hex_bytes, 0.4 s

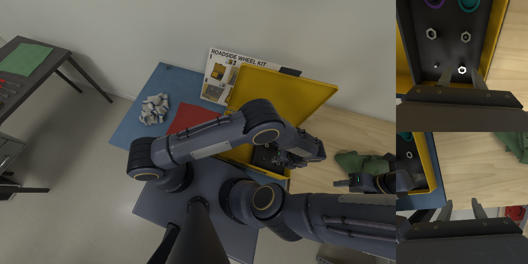R 557 574 18, 0 100 0, 94 0 -34, 46. L 407 712 137, 0 100 0, 94 0 -34, 46. Base. Head 21 67. Camera 786, 0 92 39, 100 0 0

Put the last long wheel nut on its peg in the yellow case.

80080080080080080094480780C415800800800940800800800800800
